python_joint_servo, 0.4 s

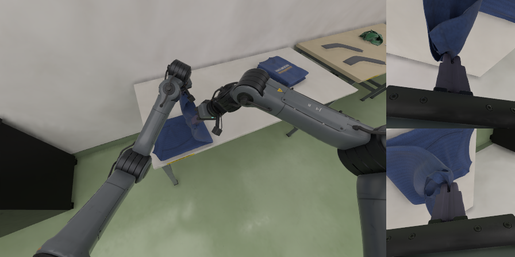R joints 96 24 -91 88 -58 12 136, 566 31 1052, 13 54 -83, -42 79 45, 3. L joints 57 -3 -21 65 -1 -95 48, 745 125 1053, 48 14 -87, -46 88 -12, 3. Torso joints 397. Base. Head 6 57. Camera 229 7 1516, 54 5 -84, 10 -100 0
right.servo_j([1.684, 0.422, -1.582, 1.528, -1.020, 0.214, 2.372])
right.gripper.move(0.003)
left.servo_j([0.998, -0.049, -0.364, 1.139, -0.016, -1.663, 0.835])
left.gripper.move(0.003)
torso.move(0.397)
base.move(0.000, 0.000, 0.000)
head.move(0.100, 1.001)

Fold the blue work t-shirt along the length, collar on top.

right.servo_j([1.682, 0.323, -1.611, 1.507, -1.053, 0.153, 2.406])
right.gripper.move(0.000)
left.servo_j([0.868, -0.033, -0.238, 1.287, -0.031, -1.644, 0.780])
left.gripper.move(0.001)
head.move(0.098, 1.001)
